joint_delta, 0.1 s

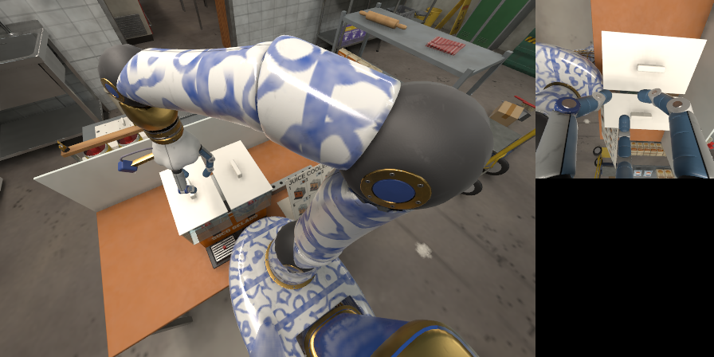R joints -41 -12 -9 113 -2 79 58, 313 148 487, 1 0 -100, 90 -43 1, 43, tips 0 -29 147, 25 15 147, -25 14 147. Torso joints 587. Base. Camera 0 116 878, 47 -27 -84, -49 -87 0

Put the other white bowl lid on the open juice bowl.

R500497500501501505500501t500500500i500500500m499500500 B500500500
